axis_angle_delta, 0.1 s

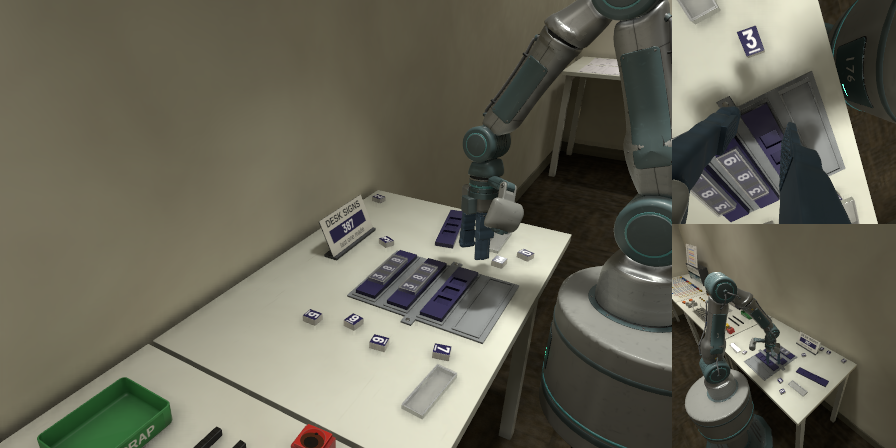R 351 -2 85, -10 9 -99, -78 61 13, 54. Base. Camera -32 1035 678, 54 -72 -44, -80 -60 -1

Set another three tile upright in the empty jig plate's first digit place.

position: -0.2 -4.6 -0.3; rotation: -0.01 0.02 -1.00 24.0
base: 0.0 0.0 0.0
